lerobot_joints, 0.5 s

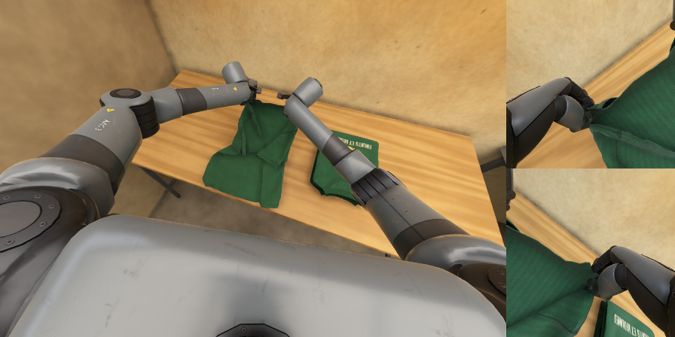R joints 43 17 -41 69 8 -68 58, 717 -95 183, 5 0 -100, 98 -18 5, 0, tips 16 50 119, 25 58 124, 6 59 125, -13 52 121. L joints 65 36 -79 63 49 -38 51, 761 122 182, 6 -1 -100, -98 18 -6, 0, tips 16 -47 120, 25 -59 124, 6 -58 124, -13 -53 121. Torso joints 797. Base. Head 9 62. Camera 114 10 732, 46 7 -88, 16 -99 0
{"right_j1.pos": 43.1, "right_j2.pos": 17.3, "right_j3.pos": -41.5, "right_j4.pos": 69.2, "right_j5.pos": 8.4, "right_j6.pos": -67.5, "right_j7.pos": 57.6, "right_grip.pos": 0, "right_thumb_x.pos": 15.6, "right_thumb_y.pos": 49.8, "right_thumb_z.pos": 119.0, "right_index_x.pos": 24.5, "right_index_y.pos": 58.1, "right_index_z.pos": 124.0, "right_middle_x.pos": 5.6, "right_middle_y.pos": 58.7, "right_middle_z.pos": 124.9, "right_ring_x.pos": -13.1, "right_ring_y.pos": 52.5, "right_ring_z.pos": 121.1, "left_j1.pos": 65.1, "left_j2.pos": 35.7, "left_j3.pos": -79.4, "left_j4.pos": 63.5, "left_j5.pos": 48.7, "left_j6.pos": -38.3, "left_j7.pos": 50.8, "left_grip.pos": 0, "left_thumb_x.pos": 16.3, "left_thumb_y.pos": -46.8, "left_thumb_z.pos": 120.1, "left_index_x.pos": 24.6, "left_index_y.pos": -58.8, "left_index_z.pos": 124.3, "left_middle_x.pos": 5.6, "left_middle_y.pos": -58.0, "left_middle_z.pos": 123.9, "left_ring_x.pos": -13.1, "left_ring_y.pos": -53.1, "left_ring_z.pos": 121.1, "t1.pos": 796.8, "forward.pos": 0.0, "left.pos": 0.0, "turn_left.pos": 0.0, "pan.pos": 8.9, "tilt.pos": 62.0}

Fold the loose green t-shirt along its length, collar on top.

{"right_j1.pos": 42.6, "right_j2.pos": 17.6, "right_j3.pos": -41.3, "right_j4.pos": 69.8, "right_j5.pos": 8.0, "right_j6.pos": -67.9, "right_j7.pos": 58.0, "right_grip.pos": 0, "right_thumb_x.pos": 22.0, "right_thumb_y.pos": 73.8, "right_thumb_z.pos": 104.0, "right_index_x.pos": 22.5, "right_index_y.pos": 37.1, "right_index_z.pos": 114.0, "right_middle_x.pos": 5.6, "right_middle_y.pos": 45.5, "right_middle_z.pos": 118.6, "right_ring_x.pos": -13.2, "right_ring_y.pos": 52.8, "right_ring_z.pos": 121.1, "left_j1.pos": 65.0, "left_j2.pos": 35.5, "left_j3.pos": -79.4, "left_j4.pos": 63.4, "left_j5.pos": 48.4, "left_j6.pos": -38.5, "left_j7.pos": 51.2, "left_grip.pos": 0, "left_thumb_x.pos": 22.4, "left_thumb_y.pos": -74.3, "left_thumb_z.pos": 103.9, "left_index_x.pos": 22.5, "left_index_y.pos": -36.4, "left_index_z.pos": 114.1, "left_middle_x.pos": 5.6, "left_middle_y.pos": -47.5, "left_middle_z.pos": 119.1, "left_ring_x.pos": -13.2, "left_ring_y.pos": -53.0, "left_ring_z.pos": 121.1, "t1.pos": 796.8, "forward.pos": 1.1, "left.pos": 0.0, "turn_left.pos": 0.1, "pan.pos": 8.9, "tilt.pos": 62.0}
